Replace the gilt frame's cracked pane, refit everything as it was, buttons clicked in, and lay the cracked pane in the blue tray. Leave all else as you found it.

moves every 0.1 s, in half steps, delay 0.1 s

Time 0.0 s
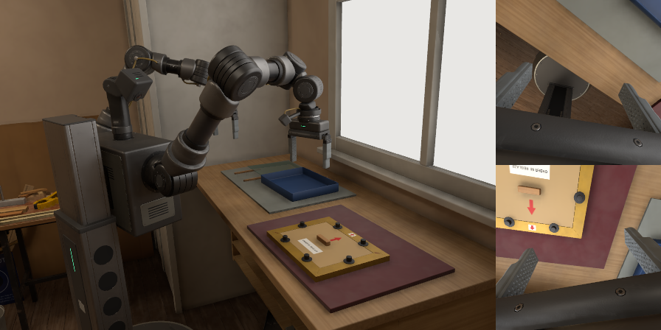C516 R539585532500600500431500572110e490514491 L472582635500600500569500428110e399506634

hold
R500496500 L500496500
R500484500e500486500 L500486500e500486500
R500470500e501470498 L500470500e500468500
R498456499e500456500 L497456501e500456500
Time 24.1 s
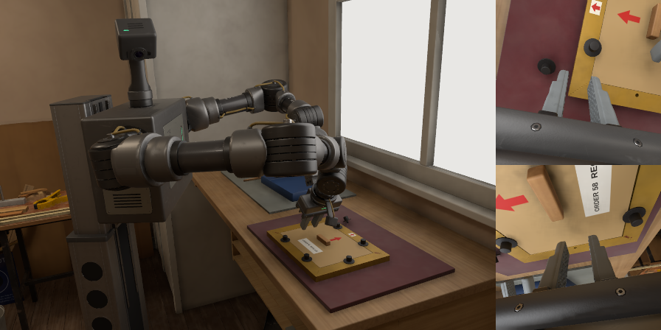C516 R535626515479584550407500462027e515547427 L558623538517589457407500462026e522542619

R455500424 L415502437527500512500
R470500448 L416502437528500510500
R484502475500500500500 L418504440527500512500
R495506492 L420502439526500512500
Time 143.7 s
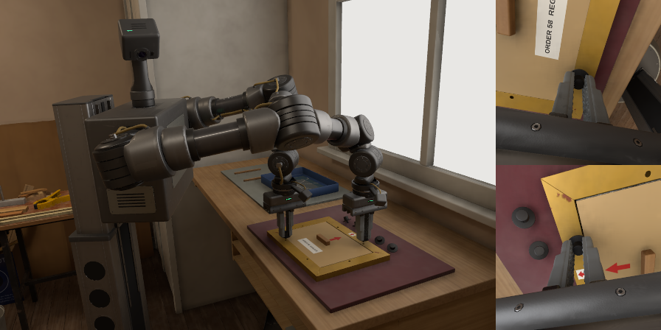C516 R570629497500600500407500462013e521540464 L519629508500600500407500462012e523536564

R499512502 L500512500
R500506500 L500510500
hold
hold
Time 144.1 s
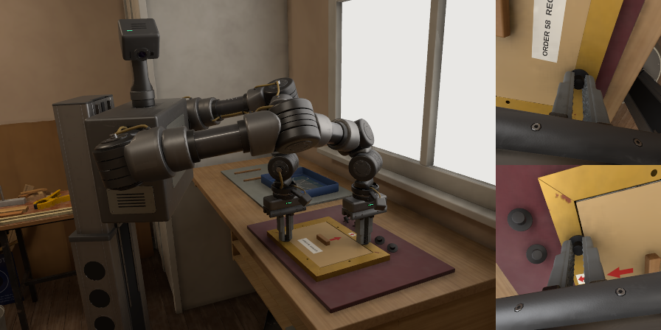C516 R570632497500600500407500462013e521542464 L518632508500600500407500462012e523538564

R500508500500500500510 L500508500500500500510
R500516500500500500506 L500516500500500500506
R500524500 L500526500
R500534500 L502536501
R500536500 L504538501
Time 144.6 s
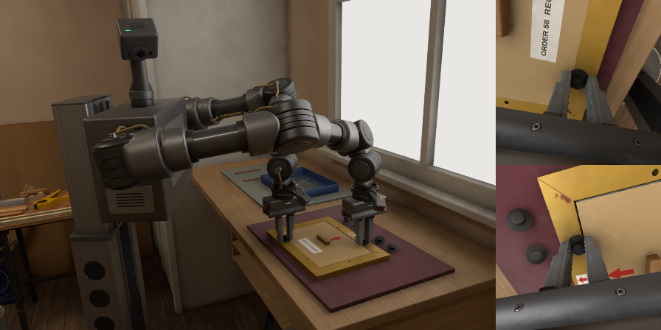C516 R570632497501600500407501462020e521543464 L518632508500600499407500462019e524539564

hold
L504538499
L504536499
R500520500 L504524501e498506493
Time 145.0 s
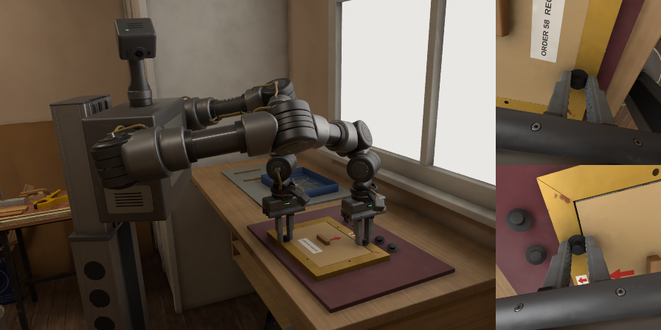C516 R570632497502600500407501462019e521544464 L518632508501600499407501462019e524539564

R500502500 L504506499501500503500
R500476500 L504478501
R501448498 L506452502
R503444497505504498500 L514448509494500498500
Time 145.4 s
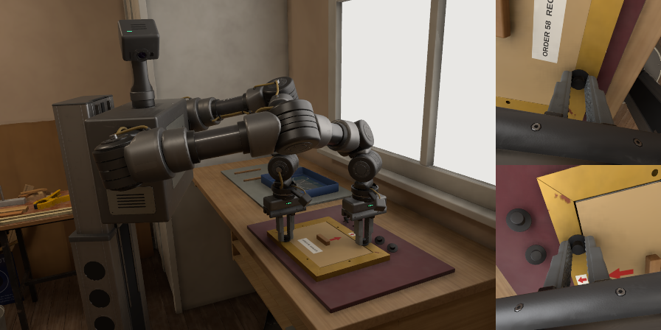C516 R570631497500600500407500462019e521542464 L519631508500600500407500462018e523537564

R508462495511510498500 L532464518489500494500
R521488490520518499500 L563486532482500491500
R531502486526522499500 L591498542474500490500
R534506483530524500500 L603504551470500489500e517520623
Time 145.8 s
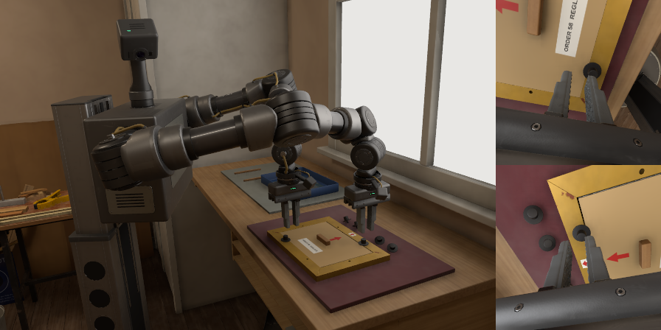C516 R572623496501600508405504469019e521538458 L526623512504600493407501462018e524533574

R531502484532526501500 L602502552468500488500e508526622
R529498485531526503500 L598500551469500486500e501530613
R531500484533526504500 L601500550469500486500e495538611
R534500483532524505500 L603502551469500486500e491542601
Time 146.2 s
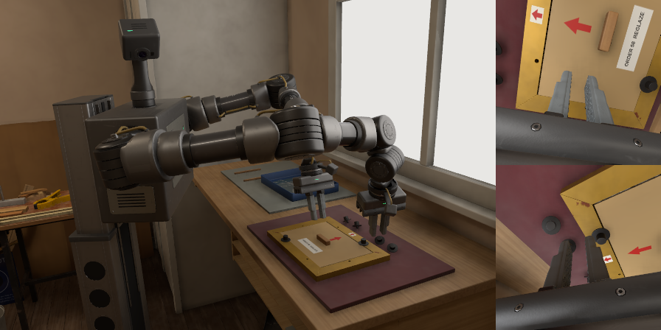C516 R579623492504596528401508488019e521544446 L547623522511595471407500462018e526538599

R532502482532524505500 L599504549471500487500e487544587
R530506483531522507500 L586510544474500488500e487546570
R527510484527520508500 L564514534479500492500e490538545
R519512488519514505500 L538512518487498495500e494528528
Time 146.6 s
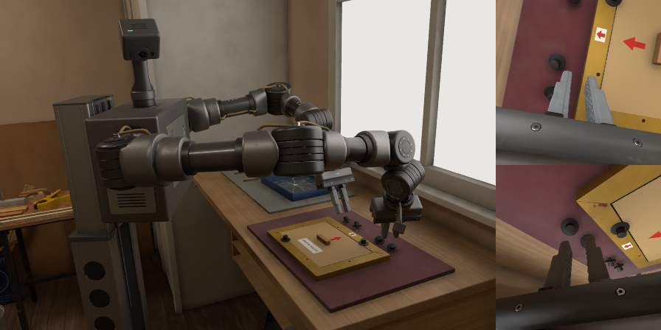C516 R585623489506588546400505505019e520551440 L565624531519587454407500462018e524546617

R508514495510506502500 L514510507e498514512
R503508499
hold
hold
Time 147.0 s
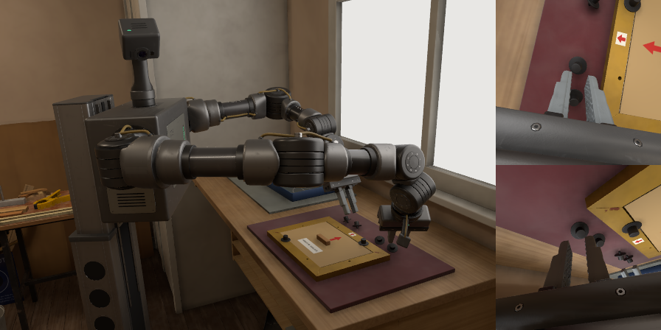C516 R589626487507582556401500513019e520555439 L572627535521583448408500462018e523550620

hold
hold
R499504502500502500500 L501504496500502500500
R500512506500506500500 L503510491500504500500
R500520513500508500500 L507520486500508500500
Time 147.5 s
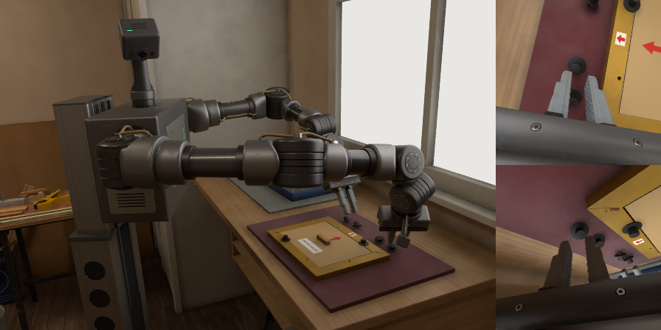C516 R589626488508583556401500513019e520556439 L572627535521583448407500462018e523550620

R500526517500508500500 L509524482500510500500
R500528517500508500500 L511526483500510500500
R500528517500508500500 L508526484500508500500
R500520513500508500500 L507522486501506498500
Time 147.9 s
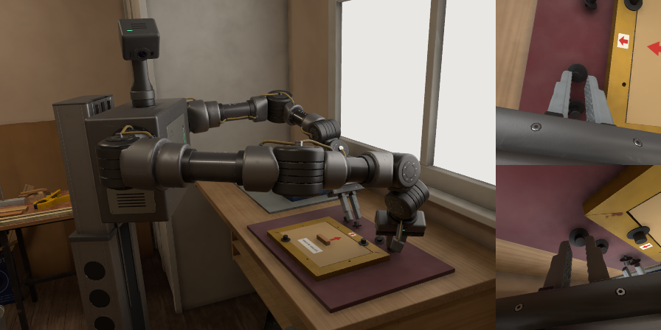C516 R589631491511583555402500519019e520560438 L574631531518583447405500468018e525553615

R498516510500506500500 L506514489501504498500
L502506494
L501504498500502500500
hold
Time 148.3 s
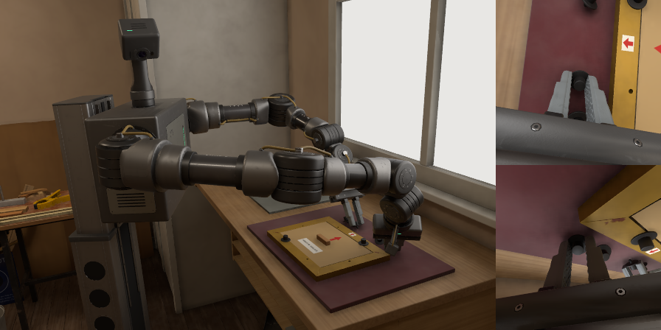C516 R589634493513583555403500523019e520562438 L575634529517583446404500471018e526555612

hold
hold
R502504501500500500482 L500504500500500500482
hold
hold
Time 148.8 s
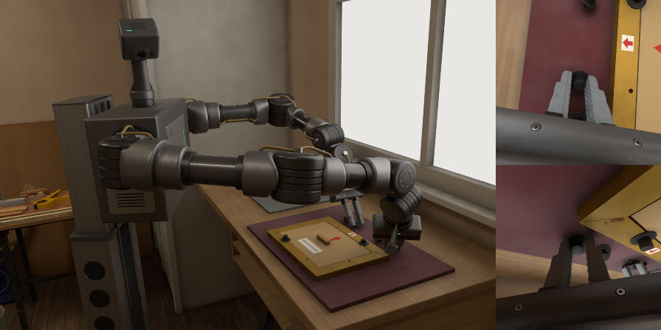C516 R588634493513582555403500523019e520562438 L575634529516583446404501472018e526555612

hold
hold
hold
R500496500 L500498500
R500486500 L500486500
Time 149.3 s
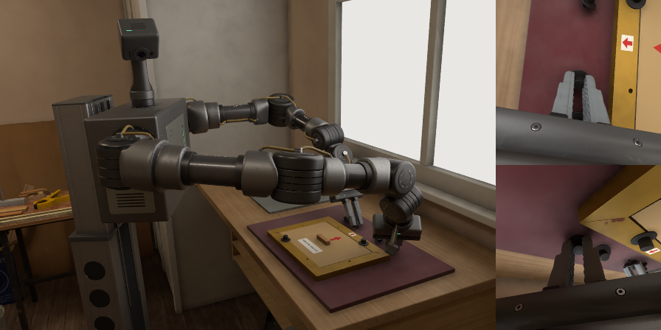C516 R589634493513582555403500523013e520562438 L575634529516582446404501472012e526555612

R496468499 L498470499502498501500
R488452498496498499500 L494452498504498501500
R468450495488492498500 L487450495513498505500
R440462489481484495500e486452452 L477462492522498510500
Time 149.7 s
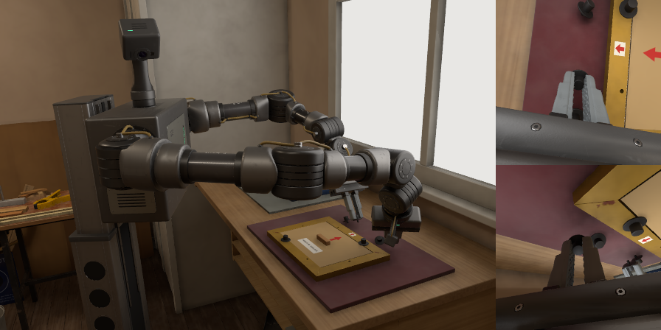C516 R587627493513584553402501522013e519559435 L575627529516584448404500471012e526552612

R423478483476478495500 L469478491529496513500
R416492480474476497500 L467490490534494512500e505450423
R413498481474476497500 L466496489536494511500e503456411
R411500482474474497500 L467498492536494511500e498462406
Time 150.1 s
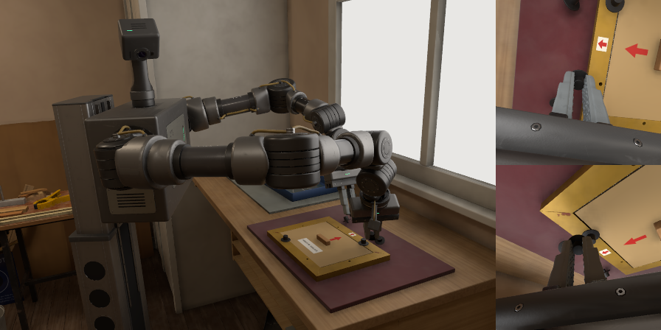C516 R571623489510591540401508506013e516550426 L568623527510594467405499468012e527541601

R409498481473474499500 L465498491536494513500
R411498480472474500500 L467496492536494511500
R413498481472474500500 L471496492531494509500
R413498483473472503500e497454509 L479496494521496506500
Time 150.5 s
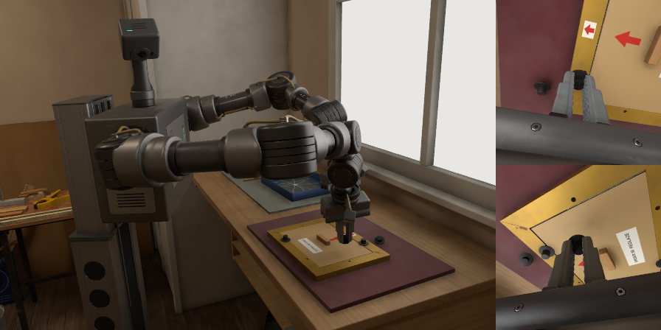C516 R553623485506597523401509486013e513544421 L561623525502600492407499463012e526535581

R413498483473472503500e497442520 L488498498511498504500
R414496484473474505500e497440525
R430496487479478505500e497450525
R452498491485486505500
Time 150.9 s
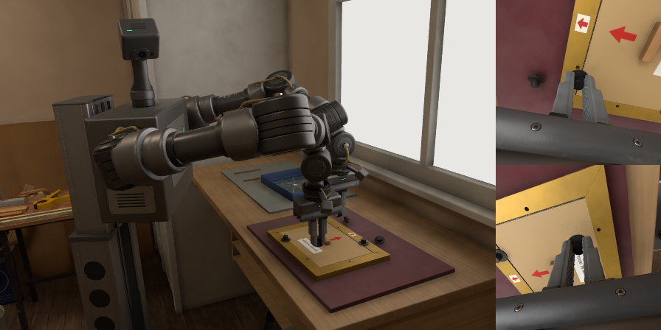C516 R535622481502600505406504466013e512534424 L559622525500600500408500462012e524534572

R476500495492492504500
R491502497
hold
hold
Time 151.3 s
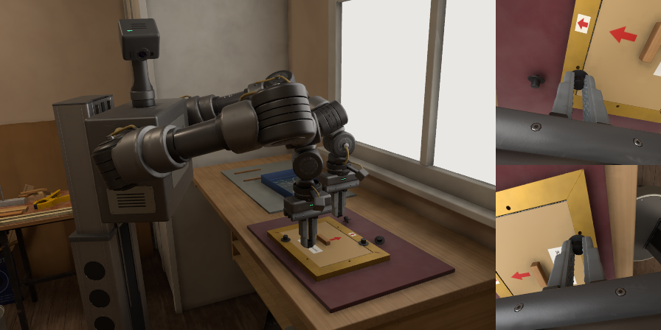C516 R530622480500600500408500461013e512530426 L559622525500600500408500462012e524534572

hold
R499504502 L499506502
R497510501 L500512500
R497518501 L500520500
R497524501 L500524500
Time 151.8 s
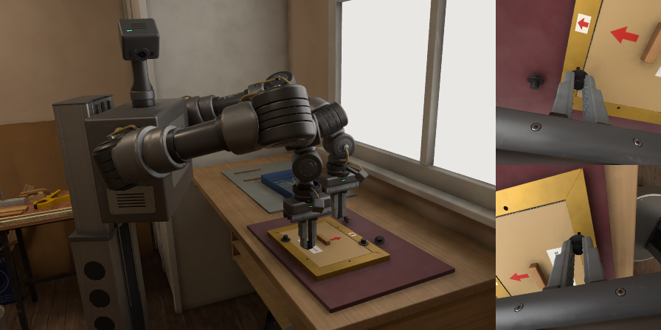C516 R530624480500600500408500461013e513531426 L559624525500600500408500462012e525535573

R497526501 L500528500
R498526499 L500526500
R500524500 L500522500
R500520500 L498518499
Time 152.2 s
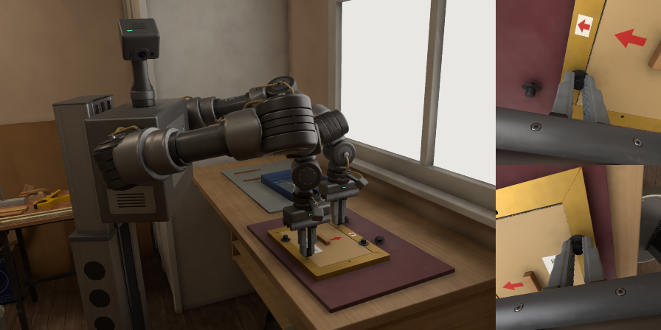C516 R530629480500600500408500461013e514534427 L559629525500600500408500462012e525538572

R500512500 L498512499
R500508500 L500506500
hold
hold
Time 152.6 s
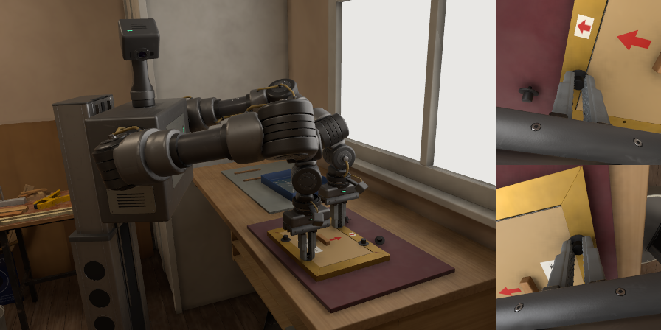C516 R530632480500600500408500461013e514537427 L559632525500600500408500462012e526540572

R500508500500500500510 L500506500500500500510
R500516500500500500506 L500514500500500500506
R498526499 L500524500
R498534499 L500534500502500501500
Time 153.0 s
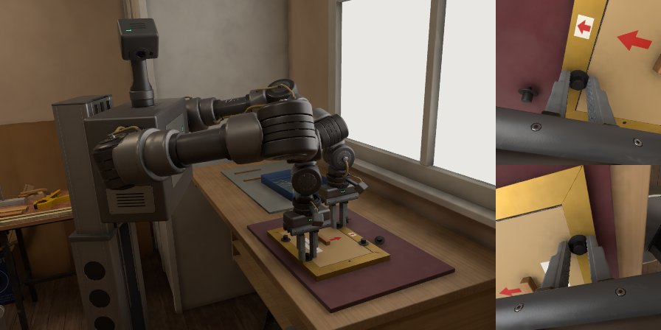C516 R530632480501600500408501462019e515537427 L559632525501600499408500462020e526541572

R498536499 L500536500
R498538499 L500536500
hold
R498534499 L500534500
R498522499 L500520500
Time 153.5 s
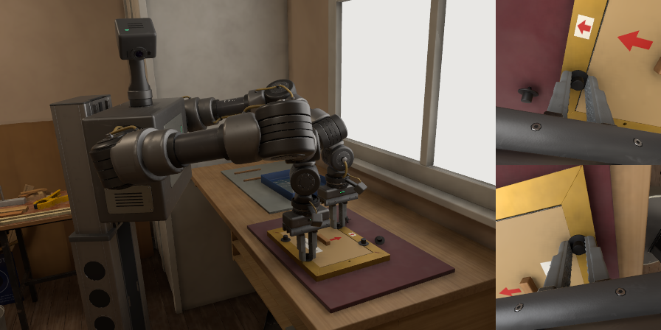C516 R530632480502600500408502462019e515538427 L559632525502600500408502462019e526541571

R498504499e499492504 L500504500
R498476499 L500476500
R500450500 L501448503
R513446505505506498500 L501444509492500497500e498458529
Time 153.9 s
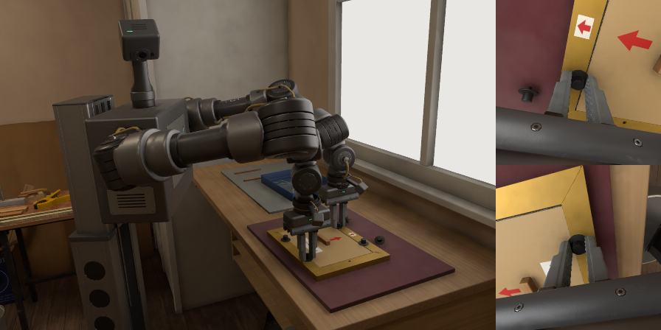C516 R530631480500600500408500461019e514536427 L559631525500600501408500462018e525540572

R532464512511510498500 L502464518485500494500
R562486523520518499500 L514488533476500491500
R587500530526522499500 L522502544468500488500
R596504533530526500500 L522506551462500486500
